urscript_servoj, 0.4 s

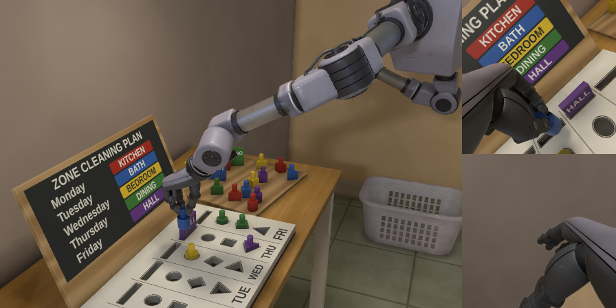R joints -13 19 128 155 49 -160, 482 -303 211, 52 -44 -74, 82 1 57, 96, tips 15 -12 123, 26 105 124, 5 106 125, -16 106 122, -40 102 103. L joints -29 81 80 107 -24 -29, 382 679 140, 3 -1 -100, -100 3 -3, 7, tips 15 -35 124, 21 -56 125, 5 -59 125, -12 -43 56, -28 -41 50. Torso joints 569. Base. Camera -326 1542 745, 51 -77 -38, -83 -55 0
servoj([-0.2335, 0.3236, 2.2387, 2.7069, 0.8596, -2.7972]) # right
rq_move(0) # right
set_thumb([0.015, -0.012, 0.123]) # right
set_index([0.026, 0.105, 0.124]) # right
set_middle([0.005, 0.106, 0.125]) # right
set_ring([-0.016, 0.106, 0.122]) # right
set_little([-0.040, 0.102, 0.103]) # right
servoj([-0.5017, 1.4069, 1.3984, 1.8749, -0.4159, -0.5105]) # left
rq_move(237) # left
set_thumb([0.015, -0.035, 0.124]) # left
set_index([0.021, -0.056, 0.125]) # left
set_middle([0.005, -0.059, 0.125]) # left
set_ring([-0.012, -0.043, 0.056]) # left
set_little([-0.028, -0.041, 0.050]) # left
set_torso([0.569])
set_base([0.000, 0.000, 0.0000])

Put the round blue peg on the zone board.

servoj([-0.2335, 0.3232, 2.2392, 2.7059, 0.8602, -2.7975]) # right
servoj([-0.5296, 1.3657, 1.2571, 1.7332, -0.3317, -0.2211]) # left
rq_move(255) # left
set_thumb([0.016, -0.053, 0.117]) # left
set_index([0.020, -0.048, 0.122]) # left
set_middle([0.005, -0.048, 0.120]) # left
set_ring([-0.012, -0.043, 0.055]) # left
